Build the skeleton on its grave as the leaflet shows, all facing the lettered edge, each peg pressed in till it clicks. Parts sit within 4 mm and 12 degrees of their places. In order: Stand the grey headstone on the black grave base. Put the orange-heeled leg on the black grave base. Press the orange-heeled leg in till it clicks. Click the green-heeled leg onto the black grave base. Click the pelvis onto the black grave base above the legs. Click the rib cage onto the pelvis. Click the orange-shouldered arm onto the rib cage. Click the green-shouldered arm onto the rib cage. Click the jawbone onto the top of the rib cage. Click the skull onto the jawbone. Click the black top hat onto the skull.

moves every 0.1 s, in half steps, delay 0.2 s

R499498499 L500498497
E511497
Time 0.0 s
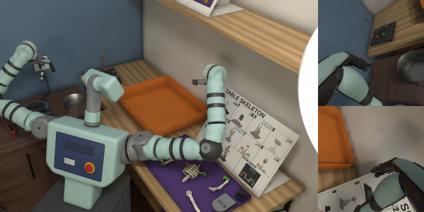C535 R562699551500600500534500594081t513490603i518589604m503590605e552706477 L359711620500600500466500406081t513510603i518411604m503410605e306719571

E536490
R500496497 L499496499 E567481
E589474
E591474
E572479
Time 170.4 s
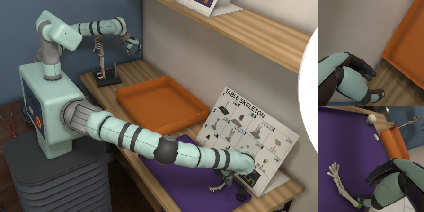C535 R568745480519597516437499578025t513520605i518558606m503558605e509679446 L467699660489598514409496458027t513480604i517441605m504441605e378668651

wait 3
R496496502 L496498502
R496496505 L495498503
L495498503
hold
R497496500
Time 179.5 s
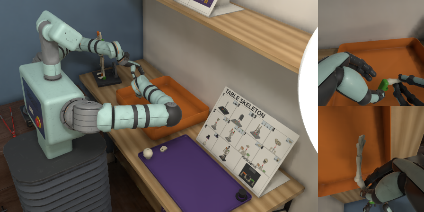C535 R486720605532516593446584503005t514531604i518549606m503548605e513683499 L478715616533579448437477426028t513481604i517441605m504441605e380682650

L502504491
Rt501509497 L501500496
hold
hold
Lt500498500i501502500m499502500
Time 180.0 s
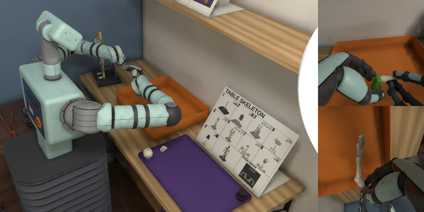C535 R486720605532516594446584504005t514531604i518549606m503548605e513683499 L480719613533579448437478426028t513481604i517441605m504441605e382685650

Lt500496500i501504500m499505500
Li500504500
Lt500497500i500504500m500505500
Lt500497500i500504500m500505500
Lt500497500i500504500m500505500
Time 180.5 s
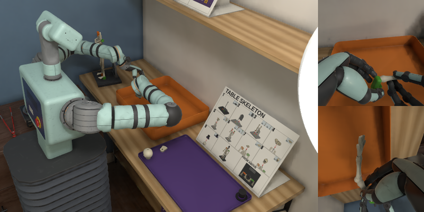C535 R486720605532516594446584504005t513531604i518548606m503548605e513683499 L480719614533579448437478426020t513478604i518445605m503445605e382685650

Lt500497500i500504500m500505500
Lt500497500i500504500m500505500
Lt500497500i500504500m501500500
Lt500501500i500505500
Lt500497499i500502499m500503499
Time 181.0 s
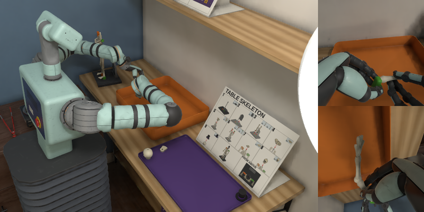C535 R486720605532516594446584504005t513531604i518548606m503548605e513683499 L480719614533579448437478426012t513475604i518450605m503451606e382685650

Lt500492498i499504498m500505499
Lt501486496i499507497m500506498
Lt501486496
Li500508497m500506497
hold
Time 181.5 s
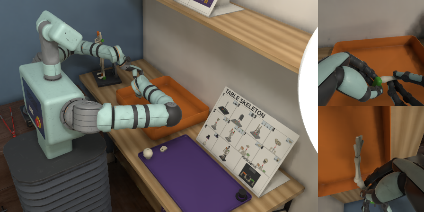C535 R486720605531516594446584503005t513531604i518548606m503548605e513683499 L480719614533579448437478426010t513474604i517451605m503452606e382685650

hold
Rt500505499i499496499m500499500
Rt500499500i500499500m500500501
Ri500501500m500501500
Rt500499500i500502500m500502500
